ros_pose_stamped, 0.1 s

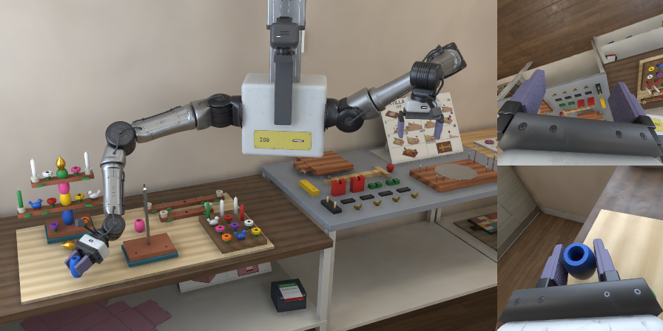R 587 -613 79, 80 -46 -37, -50 -86 0, 39. L 405 414 493, 0 0 -100, 0 -100 0, 94. Base. Camera 1999 90 1037, -92 -10 -39, -11 99 0
right_pose: {position: {x: 0.5866, y: -0.6125, z: 0.0788}, orientation: {x: 0.800, y: -0.217, z: 0.541, w: 0.144}}
right_gripper: {position: 0.0388}
left_pose: {position: {x: 0.4053, y: 0.4145, z: 0.4931}, orientation: {x: -1.000, y: 0.000, z: 0.000, w: 0.000}}
left_gripper: {position: 0.0940}
base: {forward: 0.0000, left: 0.0000, turn_left: 0.000}

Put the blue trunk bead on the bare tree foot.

right_pose: {position: {x: 0.5867, y: -0.6125, z: 0.0818}, orientation: {x: 0.800, y: -0.216, z: 0.541, w: 0.145}}
right_gripper: {position: 0.0335}
left_pose: {position: {x: 0.4053, y: 0.4145, z: 0.4961}, orientation: {x: -1.000, y: 0.000, z: 0.000, w: 0.000}}
